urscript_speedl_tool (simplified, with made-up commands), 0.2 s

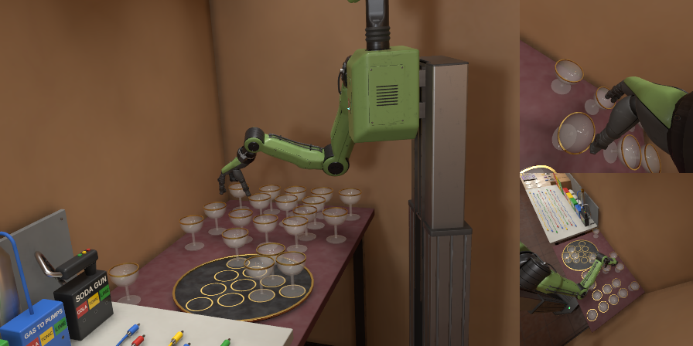R -135 595 1863, 6 99 10, -85 0 52, 93, tips 15 -7 124, 24 101 126, 6 101 125, -10 40 66. Base. Camera 774, -2 28 96, 100 8 0

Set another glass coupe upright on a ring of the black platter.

speedl(in_tool([-0.193, 0.129, 0.057, 0.11, -0.12, 0.63]), a=5)
rq_move(8)
set_thumb([0.000, 0.000, 0.000])
set_index([0.000, 0.000, 0.000])
set_middle([0.000, 0.000, 0.000])
set_ring([0.000, 0.000, 0.000])
set_base([0.000, 0.000, 0.00])
